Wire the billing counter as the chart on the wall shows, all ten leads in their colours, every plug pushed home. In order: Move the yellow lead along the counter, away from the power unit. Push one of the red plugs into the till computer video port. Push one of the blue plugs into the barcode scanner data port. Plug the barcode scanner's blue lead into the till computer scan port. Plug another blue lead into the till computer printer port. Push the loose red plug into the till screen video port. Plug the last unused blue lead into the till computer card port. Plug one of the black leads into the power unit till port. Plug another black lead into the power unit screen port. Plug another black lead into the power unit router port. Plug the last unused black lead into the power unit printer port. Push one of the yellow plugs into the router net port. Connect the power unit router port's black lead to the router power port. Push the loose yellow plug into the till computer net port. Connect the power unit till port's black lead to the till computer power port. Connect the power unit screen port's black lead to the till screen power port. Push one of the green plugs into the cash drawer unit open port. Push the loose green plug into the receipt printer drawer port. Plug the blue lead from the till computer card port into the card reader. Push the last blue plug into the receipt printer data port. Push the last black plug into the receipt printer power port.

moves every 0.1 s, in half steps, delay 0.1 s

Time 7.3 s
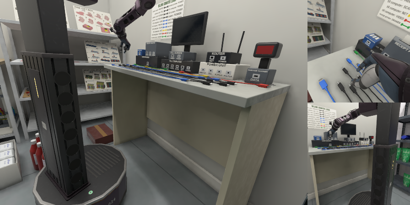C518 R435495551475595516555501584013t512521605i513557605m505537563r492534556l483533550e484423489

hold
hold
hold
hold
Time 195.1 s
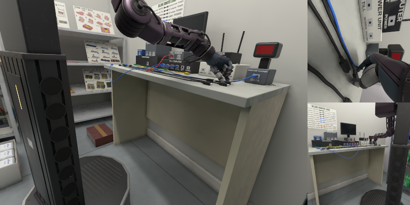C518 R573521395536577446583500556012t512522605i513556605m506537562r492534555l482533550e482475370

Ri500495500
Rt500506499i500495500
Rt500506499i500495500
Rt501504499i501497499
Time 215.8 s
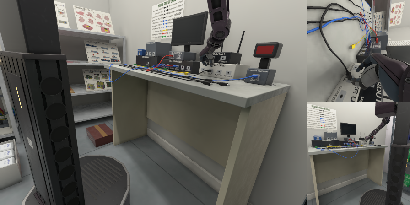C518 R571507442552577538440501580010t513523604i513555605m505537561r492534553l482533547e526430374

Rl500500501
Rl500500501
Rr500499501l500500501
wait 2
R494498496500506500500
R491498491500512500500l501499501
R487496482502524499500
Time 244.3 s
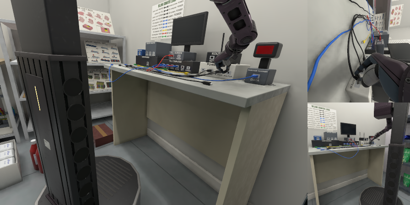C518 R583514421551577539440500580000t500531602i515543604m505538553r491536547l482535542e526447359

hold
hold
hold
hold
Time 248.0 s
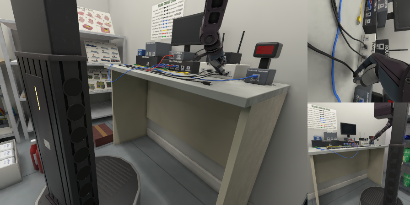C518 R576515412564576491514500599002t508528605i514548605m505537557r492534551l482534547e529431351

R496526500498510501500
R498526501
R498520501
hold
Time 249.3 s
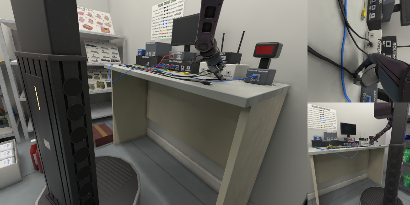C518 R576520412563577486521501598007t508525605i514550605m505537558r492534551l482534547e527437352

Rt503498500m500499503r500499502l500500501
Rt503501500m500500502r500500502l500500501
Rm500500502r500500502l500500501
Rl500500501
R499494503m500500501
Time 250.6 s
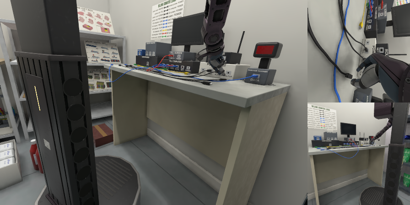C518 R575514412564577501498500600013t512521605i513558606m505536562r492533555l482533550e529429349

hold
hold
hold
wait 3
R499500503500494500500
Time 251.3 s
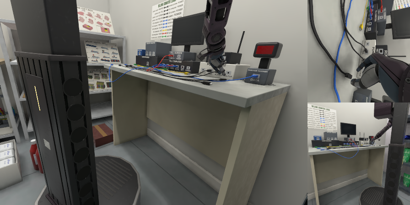C518 R575514412564577502497500600013t513521605i513558606m505536562r492533555l482533550e528429348

R499502503500486500500
R501506502500474500500
R505510496500468500500
R506514489497464499500
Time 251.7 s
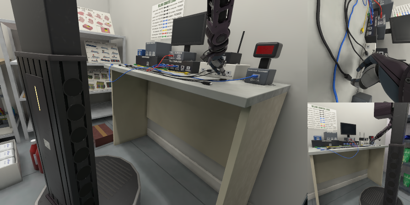C518 R575515412563577510485500599013t513521605i513558606m505536562r492533555l482533550e525433346

R505514487497464499500
R504516494500468500500
R504520500501478502500
R504518503501488502500
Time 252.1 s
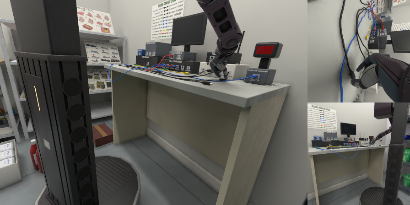C518 R577519410560577524462501593013t513521605i513558606m505536562r492533555l482533550e513451348

R502514504
hold
R497502504
hold
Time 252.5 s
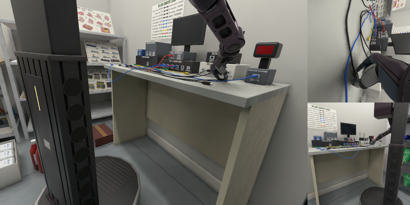C518 R577521411559577525460500592013t513521605i513558606m505536562r492533555l482533550e513453350

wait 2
Rt500507500i500494500
hold
Rt500507500i500494500
Rt500506500i501494500
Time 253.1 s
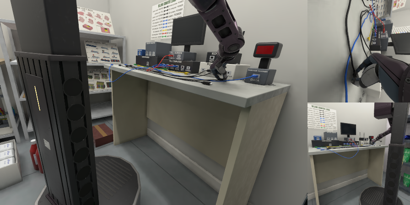C518 R577521411559577525460500592007t513525605i513554606m505536562r492533555l482533550e513453350

Rt500506500i501494500
Rt500504499i500496499
Rt501506498i501494498
Rt501511496i502490496m500500498r500500498l501500498
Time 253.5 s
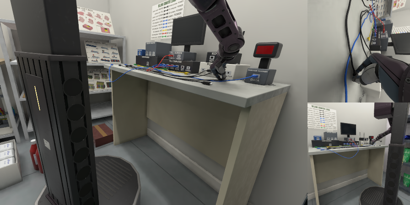C518 R577521411559577525460500592002t512529605i513550606m505536562r492533555l482533550e513453350

Rt501510497m500500497
Rt501506498i501494498r500500497
R499496503m500500497l500500498
R499488503m500500497r500500498
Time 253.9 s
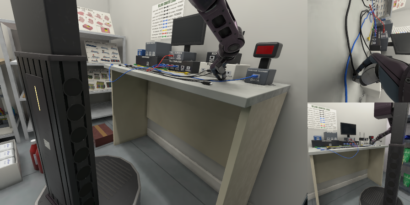C518 R577521411559577525460500592001t513529605i514550606m505536559r492533553l482533548e513453350

R502468504501498497500r500501498
R507442506502494495500e509474481
R513418509504488494500m500501499l500501499e514462478
R520400515506484493500e522456481
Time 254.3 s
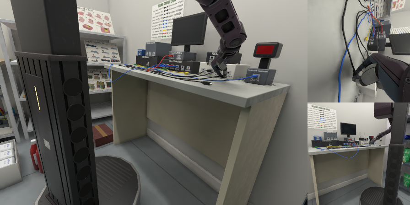C518 R578515411560576527459500591001t513529605i514550606m506536557r492534551l482533546e514449347

R520408519506482493500t501507498r500501499e524462491
R512442521503482496500t501508497i501493497m500500499e520478504
R501494522498482501500t501507498i501494498r500501499l500500499e516502521
R491548519494482505500t500506498e514528540
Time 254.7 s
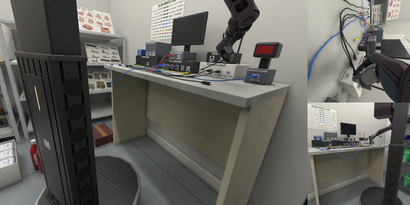C518 R581499415559573535449499586002t513529605i514550606m506537556r492535550l482534545e518442345

R492574521493486508500
R502570523494490507500t501506498
R511548524495494504500t501507498i500492498
R513526518t502509497i501491497m500500499r500500499
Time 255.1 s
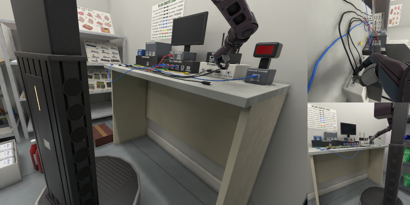C518 R581511419552577538440500580001t513530604i514550605m506537555r492535549l482534545e522450356

R510510511t501510497i501490496m500500498l500501499
R504504505500500500500t501506499i501493498
Ri501495499m499500500
Rm500500501r500500501l501500501
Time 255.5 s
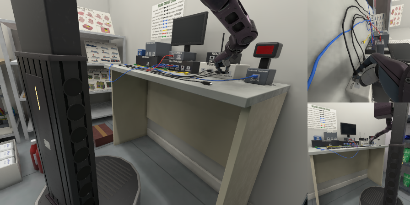C518 R583514421551577538439501580001t513529604i513549605m506537554r492535549l482535544e523451360

Ri501494498m500500502l501499501
hold
hold
hold
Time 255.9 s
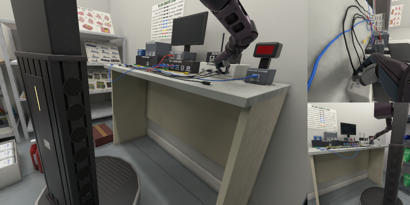C518 R583514421551577538439500580001t513530605i513550606m505537555r492535550l482534545e523451360

R503498505
R506498508
R509498509
R509498509
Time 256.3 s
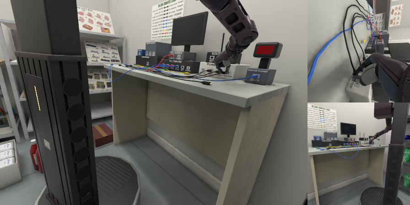C518 R583513422551577538440500580002t513530605i513550605m505537556r492535550l482534545e523451361

R509498509
R508498507
R508500507
R508498507t499506498
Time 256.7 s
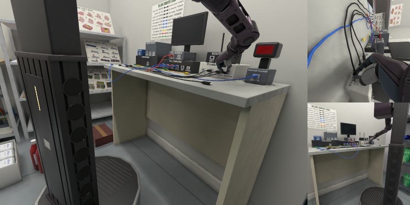C518 R585514423551577538439500580002t514529605i513550605m505537556r492535550l482534545e525451363

R506498508t499508497i501492498
Rt498509497i501491497m500500499r500500499
R504500505t498510497i501490497m500500498r499500498l500501499
Rt498510497i502488496
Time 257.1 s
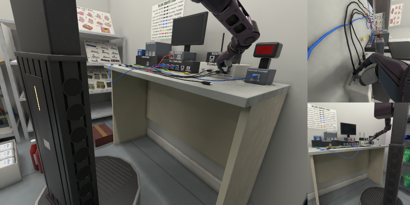C518 R586513424551577538439500580001t515530604i513550606m505537556r492535550l482534545e525451365

Rt498512496i502487496r500501498
Rm500501499r500501499l500500499
hold
hold
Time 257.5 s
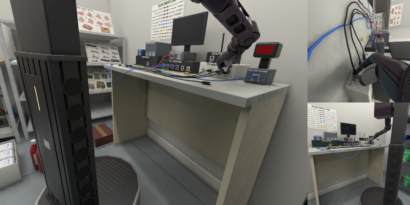C518 R586514424551577538439500579001t514530605i513549606m506538553r492536547l482535543e525452365

R507498506t499518493i503482492
R510498507t500523490i505477489
R513498509
R516498510t500524490i505477489
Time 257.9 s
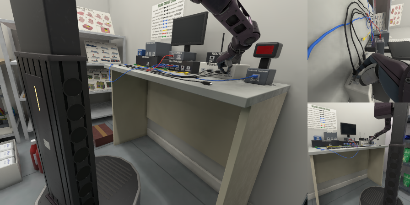C518 R586514424550577538439500579001t514530605i513549605m506538553r491536547l482535543e525452365

R516498510
R517498512
hold
R513500509
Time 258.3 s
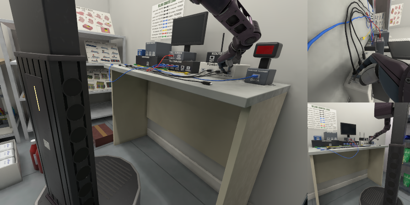C518 R588513425550577538439500579000t515531605i513549605m506538553r491536547l482535543e526452367

hold
Rt498523489
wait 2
Rt498512496i502487496
Rt500500501i500499500
Rt500498500i500502500
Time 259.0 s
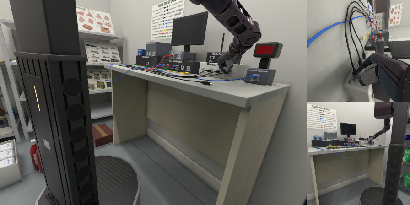C518 R588514425550578538439500579001t515530604i513549606m506538553r491536547l482535543e527452368

Rt500496500i500504499
Rt499493499i500505499m500500502r500500501l500500501
Rt498493499i499506499m500497504r500500503l501498502
Rt498496500i499503500m500499503r500498505l500498505
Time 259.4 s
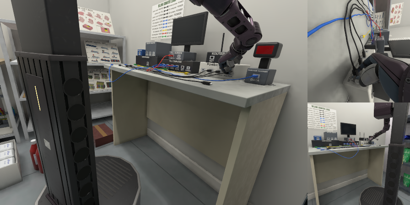C518 R589514426551577538439500580006t515527605i513553605m506538553r491536548l482535543e527452369

Rm500499506r500499503l500499503
R493492499r500498503l500500502
R483482492i500499500r500499503l501500501
R479472488l501499502
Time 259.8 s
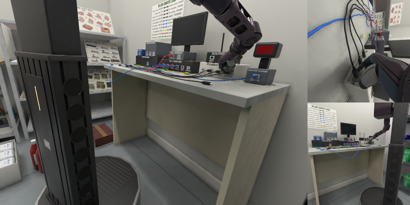C518 R589513425551577538440500580011t513522605i512557605m506536559r492535552l482533547e527451368

R480468490502502499500m500500502
R486472493r500500502
R490484498r500500501l500500501
hold
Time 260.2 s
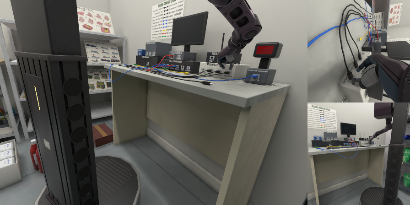C518 R586508423552577538440500580011t513523605i512556605m506536562r492534555l482532549e525448360

Rl500501501
hold
hold
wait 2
R491500495500508500500
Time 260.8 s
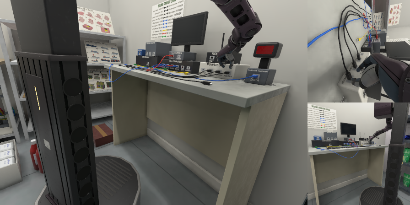C518 R585507423552577538440500580011t513523605i512556605m506536562r492534555l482533550e525448359

R483498488500516500500
R470496479499528498500
R462496471499536498500
R458496467500542500500
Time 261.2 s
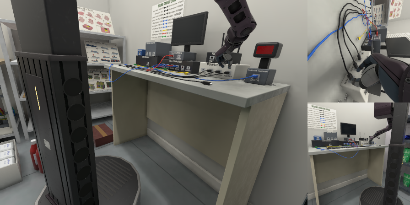C518 R582507420556577531451501587011t513523605i512556605m506536562r492534555l482533550e523446353

R460496466500542500500
R461496469500542500500
R460498475502540499500
R460498475502540499500
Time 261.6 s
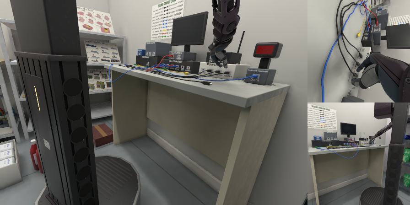C518 R574506412563577512481500598011t513523605i512556605m506536562r492534555l482533550e526425344

R460500470502542499500e556420544
R461500468499544498500e528460527
R462500467499544498500e499496498
R462498465497544499500e488506484
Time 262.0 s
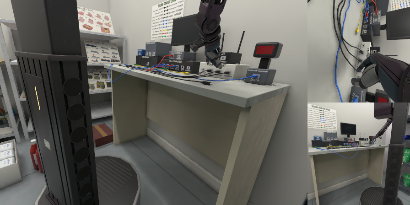C518 R567507406564577496506500600011t513523605i512556605m506536562r492534555l482533550e533415350

R462498467498542501500e489508485
R462498467500542500500e486514484
R464500470500542500500
R461502469499542498500
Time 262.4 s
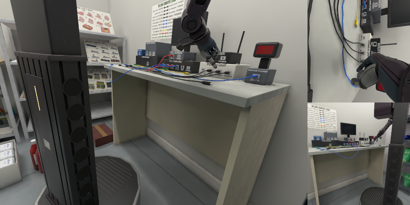C518 R560507398560577478535500594011t513523605i512556605m506536562r492534555l482533550e531417347

R464504470499542498500
R466512470500542500500
R469522472500542500500
R470528474500540500500
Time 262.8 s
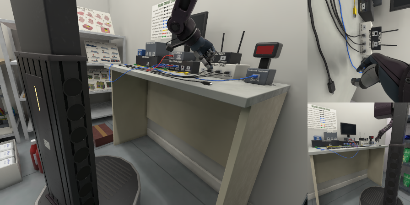C518 R552509391550577460563500578011t513523605i512556605m506536562r492534555l482533550e521429340

R469528477500540500500
R475522481500534500500e452556492
R482516486497524499500e457546494
R490508493499512498500e468528493
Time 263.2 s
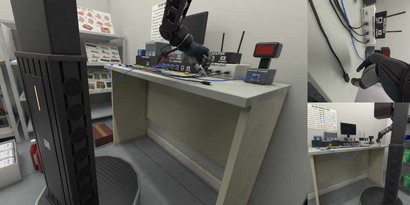C518 R547513386540576449579500562011t513523605i512556605m506536562r492534555l482533550e512440338

Re478516495
R498500501500502500500
hold
hold
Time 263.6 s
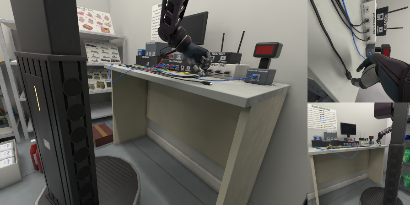C518 R547514385539576448580500560011t513523605i512556605m506536562r492534555l482533550e509442337

hold
hold
R501506502500498500500e493506499
R504516498e485512496
R505526496501498502500e475520498
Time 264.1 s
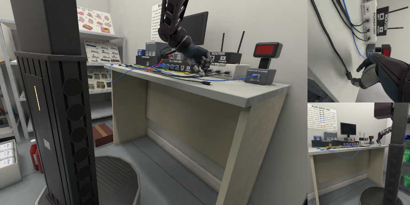C518 R547515385539576448580500560011t513523605i512556605m506536562r492534555l482533550e508443337

R506530495e478520501
R505524497
R502518499
hold
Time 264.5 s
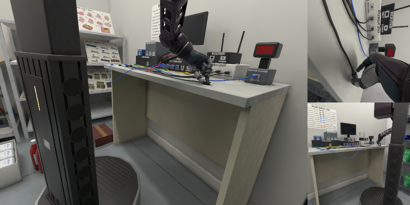C518 R548520384539577449579500561011t513523605i512556605m506536562r492534555l482533550e504446337

hold
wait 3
Rt500505500i501496500
hold
Rt500505500i501496500
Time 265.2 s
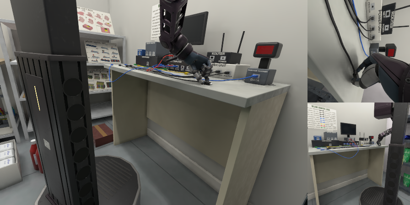C518 R548521384539577449579500561008t513525605i513555605m506536562r492534555l482533550e504447337

Rt500505500i500496500
Rt500505500i500496500
Rt500505500i500496500
Rt500503499i500498499
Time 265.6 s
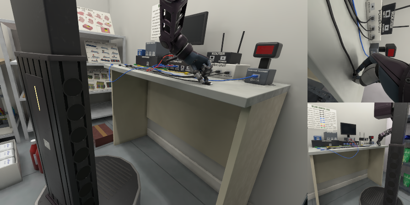C518 R548521384539577449579500561002t513529605i513551606m506536562r492534555l482533550e504447337

Rt501507497i501493497m500500499r500500499l500500499
Rt501511496i502489496m500500497r500500497l500500498
Rt501512496i502489496l501500498
R499494503m500500497l501500498
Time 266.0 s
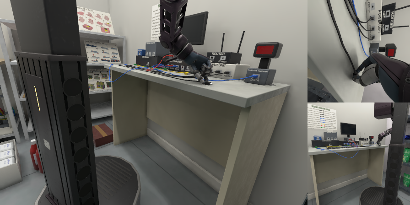C518 R548521384539577449579500561000t513530604i513550605m506536560r492534553l482533548e504447337

R499486503m500500497r500500498l501501498
R502474508500494500500r500500498
R501462517500484500500m500500497r500500498l500500498
R503456530498474501500
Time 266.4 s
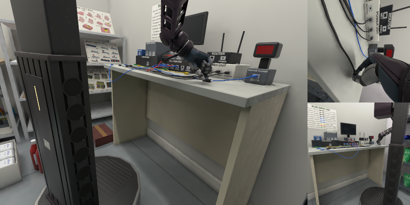C518 R548516386541577451577500564000t513530604i513550605m506536557r492534551l483534546e506443336

R504456542497466499500m500500497r500500498l500500498
R505460548500462500500
R507460552500458500500e548448508
R505468553500458500500m500501498r500501498l500501499e548450513
